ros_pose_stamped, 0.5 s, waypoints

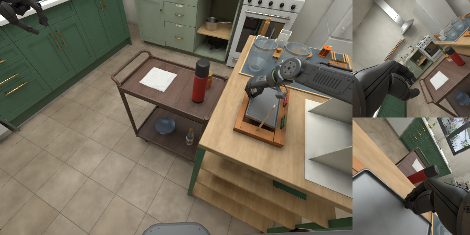R 617 -346 69, 13 -18 -97, 58 81 -7, 0, tips 13 34 104, 20 42 105, 5 44 105, -9 36 47, -18 35 43. L 572 330 382, 36 -11 -93, -79 50 -36, 16, tips 13 -25 105, 20 -53 105, 5 -54 106, -8 -34 55, -18 -33 50. Base. Head -2 52. Camera 129 -3 562, 61 -2 -79, -4 -100 0
right_pose: {position: {x: 0.6172, y: -0.3461, z: 0.0690}, orientation: {x: 0.302, y: 0.946, z: -0.067, w: 0.092}}
right_gripper: {position: 0.0000}
right_thumb: {thumb_x: 0.0127, thumb_y: 0.0336, thumb_z: 0.1039}
right_index: {index_x: 0.0204, index_y: 0.0421, index_z: 0.1055}
right_middle: {middle_x: 0.0054, middle_y: 0.0439, middle_z: 0.1050}
right_ring: {ring_x: -0.0087, ring_y: 0.0358, ring_z: 0.0472}
right_little: {little_x: -0.0183, little_y: 0.0349, little_z: 0.0429}
left_pose: {position: {x: 0.5724, y: 0.3296, z: 0.3825}, orientation: {x: -0.483, y: 0.855, z: -0.138, w: 0.131}}
left_gripper: {position: 0.0162}
left_thumb: {thumb_x: 0.0129, thumb_y: -0.0247, thumb_z: 0.1046}
left_index: {index_x: 0.0197, index_y: -0.0532, index_z: 0.1053}
left_middle: {middle_x: 0.0053, middle_y: -0.0538, middle_z: 0.1056}
left_ring: {ring_x: -0.0079, ring_y: -0.0340, ring_z: 0.0553}
left_little: {little_x: -0.0177, little_y: -0.0330, little_z: 0.0501}
base: {forward: 0.0000, left: 0.0000, turn_left: 0.000}
head: {pan: -0.035, tilt: 0.911}

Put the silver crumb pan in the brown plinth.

right_pose: {position: {x: 0.6170, y: -0.3464, z: 0.0555}, orientation: {x: 0.302, y: 0.946, z: -0.070, w: 0.097}}
right_thumb: {thumb_x: 0.0222, thumb_y: 0.0775, thumb_z: 0.0679}
right_index: {index_x: 0.0111, index_y: 0.0161, index_z: 0.0885}
right_middle: {middle_x: 0.0034, middle_y: 0.0269, middle_z: 0.0940}
right_ring: {ring_x: -0.0090, ring_y: 0.0352, ring_z: 0.0469}
right_little: {little_x: -0.0179, little_y: 0.0349, little_z: 0.0428}
left_pose: {position: {x: 0.5722, y: 0.3298, z: 0.3826}, orientation: {x: -0.483, y: 0.855, z: -0.138, w: 0.131}}
left_gripper: {position: 0.0167}
left_thumb: {thumb_x: 0.0129, thumb_y: -0.0245, thumb_z: 0.1046}
left_index: {index_x: 0.0202, index_y: -0.0529, index_z: 0.1053}
left_middle: {middle_x: 0.0052, middle_y: -0.0535, middle_z: 0.1055}
left_ring: {ring_x: -0.0079, ring_y: -0.0340, ring_z: 0.0554}
left_little: {little_x: -0.0175, little_y: -0.0331, little_z: 0.0502}
